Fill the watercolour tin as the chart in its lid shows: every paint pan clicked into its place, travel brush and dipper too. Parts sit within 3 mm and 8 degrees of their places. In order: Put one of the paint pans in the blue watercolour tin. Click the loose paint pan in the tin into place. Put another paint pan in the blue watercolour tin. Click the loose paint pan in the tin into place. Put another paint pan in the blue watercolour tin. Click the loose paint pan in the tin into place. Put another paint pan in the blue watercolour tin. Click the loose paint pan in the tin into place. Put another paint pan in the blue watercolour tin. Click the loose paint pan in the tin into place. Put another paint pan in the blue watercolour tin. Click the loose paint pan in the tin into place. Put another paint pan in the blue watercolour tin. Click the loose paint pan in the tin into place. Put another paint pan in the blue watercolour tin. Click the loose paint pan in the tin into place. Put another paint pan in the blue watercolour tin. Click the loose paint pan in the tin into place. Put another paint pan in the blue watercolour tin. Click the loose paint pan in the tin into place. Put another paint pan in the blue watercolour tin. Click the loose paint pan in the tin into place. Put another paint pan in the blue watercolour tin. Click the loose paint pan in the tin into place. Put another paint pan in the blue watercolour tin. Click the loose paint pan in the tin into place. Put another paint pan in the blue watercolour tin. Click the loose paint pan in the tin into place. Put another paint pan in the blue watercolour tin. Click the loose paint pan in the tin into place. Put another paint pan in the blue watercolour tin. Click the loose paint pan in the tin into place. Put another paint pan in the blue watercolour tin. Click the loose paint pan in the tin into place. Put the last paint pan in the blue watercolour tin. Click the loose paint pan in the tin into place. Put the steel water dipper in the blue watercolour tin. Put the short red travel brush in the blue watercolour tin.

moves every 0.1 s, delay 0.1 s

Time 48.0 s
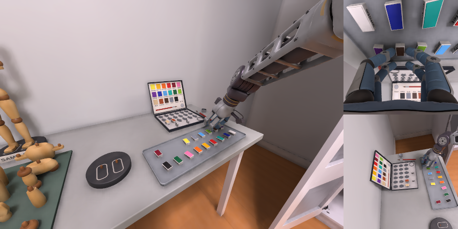C523 R549566375478591536415500448018t518483647i518517647m482517647r482484647e555477264 E518524

Rt500520490i500470485m500471485r500529485
R500503500t500519491i500472486m500475487r500525487
R500502500t500517493i500475489m500485493r500515493
Rt500516493
R500498500t500515494i500477490m500487494r500513494
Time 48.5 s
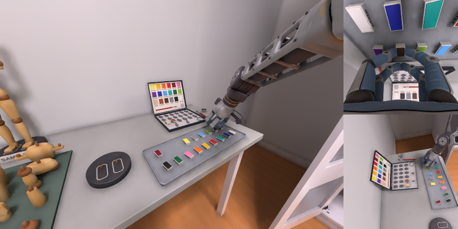C523 R549566375478591536415500448013t518486646i518515646m482505642r482495642e555477264 E518524

R500490500t500514494i500478491m500489495r500511495
R496481503t500511496i500483494m500493497r500507497
R488474508t500506498i500491497m500500501r500500501
R476478515t500504499i500494498m500503501r500497501
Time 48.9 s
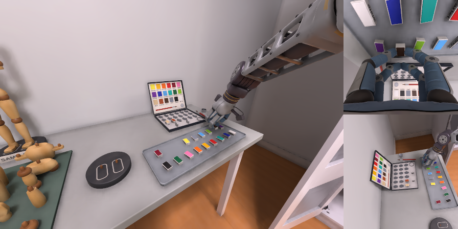C523 R547560376478591536415500448014t518485646i518515646m482506643r482494643e554477263 E518524

R465489522500501500500t500503499i500495498m500503501r500497501
R457499526t500503499i500496499m500504501r500496501
R454503528
R454503528
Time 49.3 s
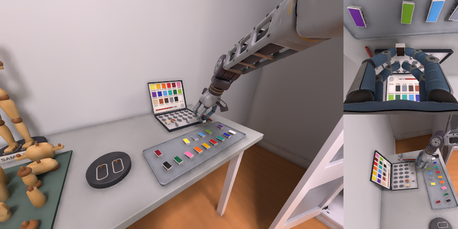C523 R531557386478591535414500448016t518484646i518516647m482510644r482490644e550480271 E518524

R454503528501501500500
R457502527
R461502524t500505499i500493498m500498500r500502500
R469502520500501501500
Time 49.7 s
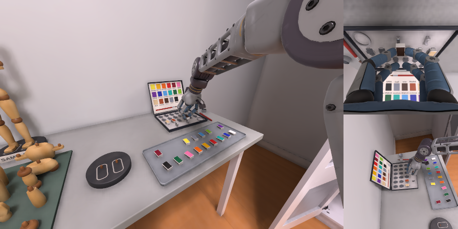C523 R514558396479591536414500449016t518484647i518516647m482511645r482489645e543485282 E518524

R476501514
R486501509t500503498i500494498m500501500r500499500
Rr500499500
R499500501
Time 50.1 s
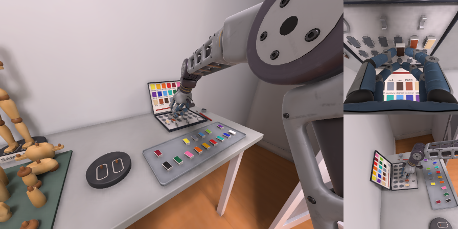C523 R507559400479591536413500450016t518484646i518516647m482510645r482490645e540488286 E518524

Rt500504499
Rm500499500
R501501500t500506498i500492497m500497499r500502499
R502507501m500498499
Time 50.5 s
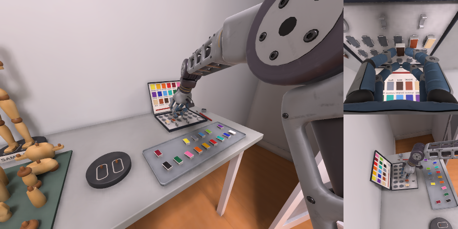C523 R507559400479591536413500450015t518484646i518516647m482510645r482490645e540488286 E518524

R504513502t500505498i500494498r500501500
R503514502t500504499m500501501r500499501
R502511501t500503499i500496499m500501501
R500507500t500501500i500498500r500500499
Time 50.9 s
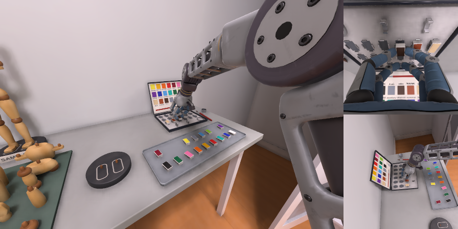C523 R508563401479591536413500450016t518484647i518516647m482509645r482491645e540489287 E518524

R500505500t500500499i500501500m500499499
Rt500500499m500500499r500500499
Rt500499499m500501499r500499500
Rt500499500i500502500m500502500r500498500
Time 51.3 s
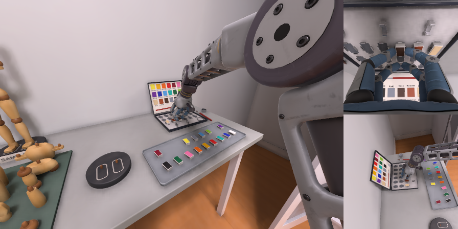C523 R508564401479591536413500450018t518482646i518516646m482509644r482491644e540489288 E518524

Rt500497500i500504500m500504500r500496500
R500499500t500497500i500506500
R500496500i500507500
R500491500t500499500i500507501
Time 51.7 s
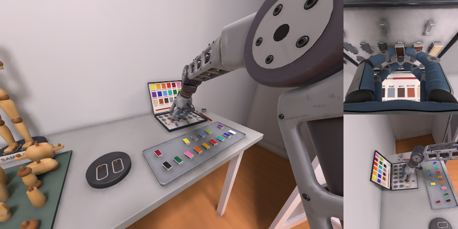C523 R508564401479591536413500450023t518480646i518519646m482513644r482487644e540489287 E518524

R502487501t500501500i500506501
R510489505498501504500t500501500i500500501m500504501r500496501
R518496510496501508500i500498500m500506502r500494502
R515506509m500506502
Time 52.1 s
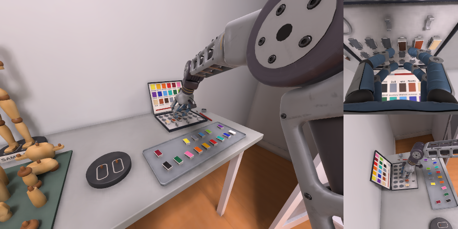C523 R512560403474591534413494451026t518480646i518522647m482516645r482484645e543490289 E518524

R506512504499500503500t500499501m500504502r500496502
R499518500
R498521500r500498501
R499521500m500501500
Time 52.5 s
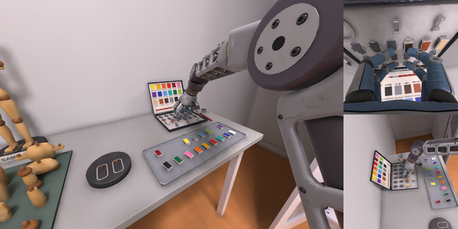C523 R512563404471590533413490451025t518479647i518520643m482520647r482480646e543491291 E518524

Ri500500504
Ri500501506
Ri500502506
Ri500502507
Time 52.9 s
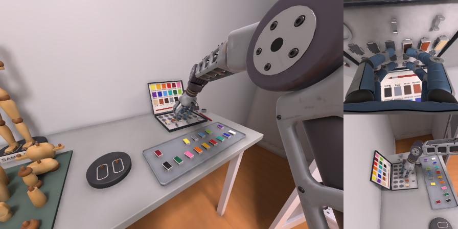C523 R512563404471590533413489451024t518479647i518519643m482520646r482480647e543491291 E518524

R501512501
R501501501i500503507
R501490497
R501482491
